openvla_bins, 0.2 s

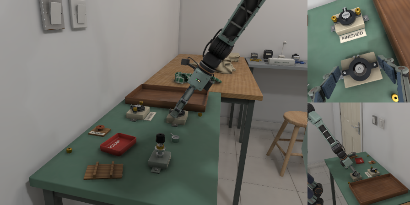R 94 24 948, -50 76 41, 28 -31 91, 98. Camera 388, 1 -94 -34

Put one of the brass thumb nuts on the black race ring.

128 122 126 128 128 128 192
